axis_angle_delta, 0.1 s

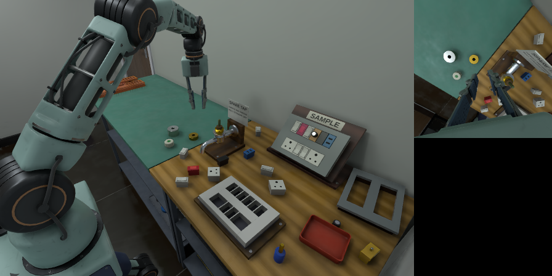R 572 282 193, 1 0 -100, 81 -58 1, 30. Base. Camera 130 -399 560, 48 68 -55, 80 -60 -4

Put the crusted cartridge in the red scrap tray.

position: 0.9 -3.8 0.9; rotation: -0.01 0.07 -1.00 9.5
